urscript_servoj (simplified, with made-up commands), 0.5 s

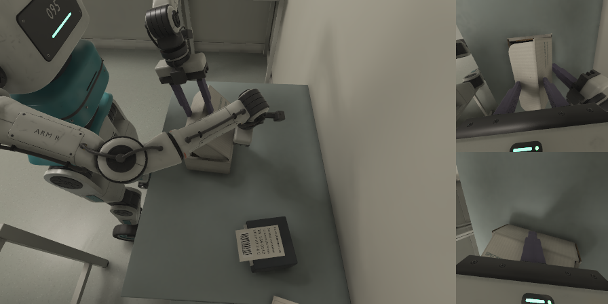R joints 66 13 -66 54 81 -83 40, 560 -41 64, -10 35 -93, -11 -93 -34, 0. L joints 99 16 -103 107 -99 69 -2, 437 -25 168, 24 -16 -96, 96 -7 26, 61. Torso joints 407. Base. Camera 537 -519 703, -1 54 -84, 100 3 0
right: servoj([1.1549, 0.2325, -1.1587, 0.9489, 1.4194, -1.4421, 0.7050])
right: rq_move(255)
left: servoj([1.7349, 0.2845, -1.7930, 1.8646, -1.7273, 1.1996, -0.0347])
left: rq_move(134)
set_torso([0.407])
set_base([0.000, 0.000, 0.0000])

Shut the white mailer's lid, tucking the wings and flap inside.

right: servoj([1.1553, 0.2326, -1.1586, 0.9475, 1.4201, -1.4426, 0.7042])
left: servoj([1.6660, 0.2657, -1.8410, 1.8124, -1.8007, 1.1482, -0.0426])
set_base([0.000, 0.000, -0.0001])
